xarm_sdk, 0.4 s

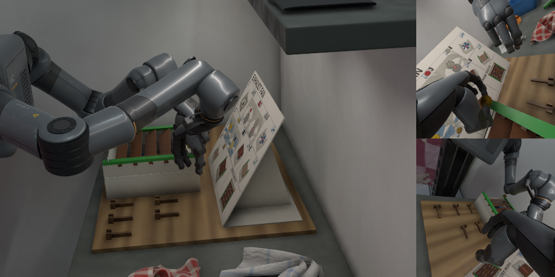R 529 -157 163, 3 1 -100, -58 82 0, 37, tips 17 20 124, 26 74 125, 6 74 124, -13 40 66. L 543 21 138, -1 2 -100, -79 61 2, 9, tips 17 -28 107, 25 -63 108, 6 -45 64, -14 -42 57. Base. Camera 496 -1497 741, 5 93 -36, 100 -8 -5
right.set_servo_cartesian([528.5, -157.1, 163.1, -179.8, 1.7, -144.8])
right.set_gripper_position(331)
right.move_thumb(16.6, 19.8, 123.7)
right.move_index(26.0, 73.6, 124.8)
right.move_middle(5.6, 73.8, 124.4)
right.move_ring(-13.1, 40.4, 66.4)
left.set_servo_cartesian([543.4, 20.6, 138.1, 178.8, 0.3, -127.6])
left.set_gripper_position(80)
left.move_thumb(17.1, -28.3, 107.2)
left.move_index(25.4, -62.6, 108.3)
left.move_middle(5.6, -45.1, 63.7)
left.move_ring(-13.5, -42.5, 56.7)
base.move(0.0, 0.0, 0.0)

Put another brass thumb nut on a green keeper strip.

right.set_servo_cartesian([528.7, -157.2, 162.9, -179.8, 1.7, -144.8])
right.set_gripper_position(330)
right.move_thumb(16.3, 19.8, 123.5)
right.move_index(25.7, 73.1, 124.6)
right.move_middle(5.6, 73.5, 124.6)
right.move_ring(-13.2, 40.4, 66.5)
left.set_servo_cartesian([544.1, 21.4, 136.6, 178.9, 0.3, -127.6])
left.set_gripper_position(0)
left.move_thumb(18.0, -31.9, 105.6)
left.move_index(25.4, -57.0, 105.9)
left.move_middle(5.6, -44.6, 64.3)
left.move_ring(-13.3, -42.1, 56.9)
base.move(0.1, 0.0, 0.0)
